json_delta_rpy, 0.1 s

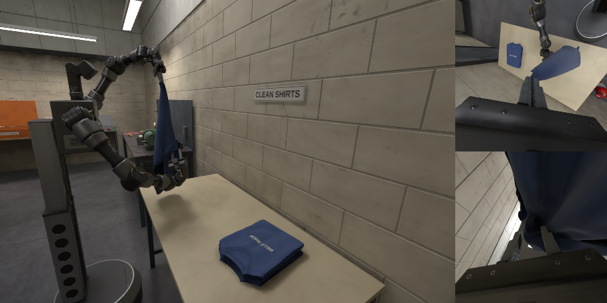R 570 -106 377, 15 72 68, -88 41 -24, 40. L 514 -38 834, 5 -53 -85, -4 85 -53, 4. Base. Camera 203 -1465 722, 48 85 -24, 87 -49 2

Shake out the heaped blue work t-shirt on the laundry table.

{"right": {"position": {"x": 0.2, "y": 0.6, "z": 1.0}}, "left": {"grip": 0.05}}
